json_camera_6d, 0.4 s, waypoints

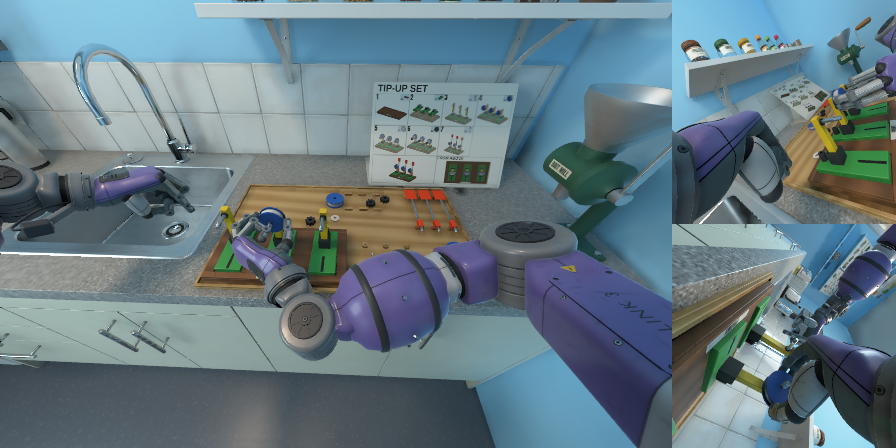R -127 -3 434, 5 -70 72, -100 -10 -2, 44, tips 15 17 124, 24 76 125, 6 76 125, -10 42 56. L -318 -33 479, 42 44 80, -64 77 -9, 0, tips 21 -44 80, 17 -48 125, 6 -43 74, -10 -40 66. Base. Head 2 44. Camera 423, 0 -72 -69
{"right": {"position": [-0.127, -0.003, 0.434], "rotation": [-0.083, 0.712, 0.698, -0.995, -0.095, -0.021], "gripper": 0.044, "thumb": [0.015, 0.017, 0.124], "index": [0.024, 0.076, 0.125], "middle": [0.006, 0.076, 0.125], "ring": [-0.010, 0.042, 0.056]}, "left": {"position": [-0.318, -0.033, 0.479], "rotation": [0.648, 0.469, -0.600, -0.635, 0.767, -0.087], "gripper": 0.000, "thumb": [0.021, -0.044, 0.080], "index": [0.017, -0.048, 0.125], "middle": [0.006, -0.043, 0.074], "ring": [-0.010, -0.040, 0.066]}, "base": [0.000, 0.000, 0.000], "head": [0.036, 0.766]}

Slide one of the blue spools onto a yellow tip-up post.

{"right": {"position": [-0.127, -0.003, 0.434], "rotation": [-0.083, 0.711, 0.698, -0.995, -0.095, -0.021], "gripper": 0.050, "thumb": [0.015, 0.013, 0.124], "index": [0.024, 0.079, 0.125], "middle": [0.006, 0.079, 0.125], "ring": [-0.010, 0.042, 0.056]}, "left": {"position": [-0.318, -0.033, 0.479], "rotation": [0.639, 0.467, -0.611, -0.642, 0.762, -0.089], "gripper": 0.000, "thumb": [0.022, -0.044, 0.080], "index": [0.017, -0.048, 0.125], "middle": [0.006, -0.043, 0.075], "ring": [-0.010, -0.040, 0.066]}, "base": [0.000, 0.000, 0.000], "head": [0.032, 0.765]}
